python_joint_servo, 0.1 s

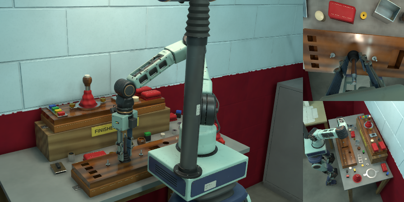R joints 43 61 81 138 -76 63 69, 321 125 91, 0 0 -100, 35 -94 0, 40. Torso joints 398. Base. Camera -785 778 751, 77 -55 -32, -57 -82 3
arm.servo_j([0.744, 1.064, 1.413, 2.415, -1.326, 1.101, 1.213])
arm.gripper.move(0.040)
torso.move(0.398)
base.move(0.000, 0.000, 0.000)

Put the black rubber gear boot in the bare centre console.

arm.servo_j([0.746, 1.062, 1.413, 2.415, -1.323, 1.099, 1.212])
arm.gripper.move(0.035)
